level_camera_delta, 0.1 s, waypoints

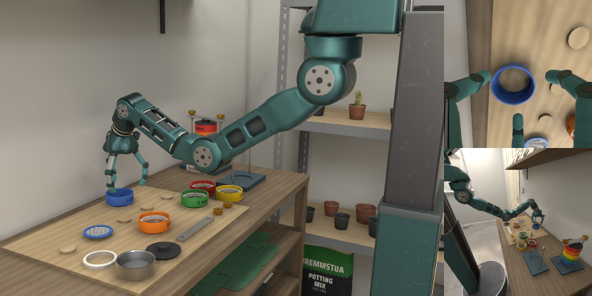R -283 437 1287, 1 100 0, 66 -1 -75, 91, tips 0 -54 153, 47 27 153, -47 27 153. Base. Camera 509, 0 25 97, 100 -2 0

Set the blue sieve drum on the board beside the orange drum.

R489501499500499501501t500500500i500500500m500500500 B500500500
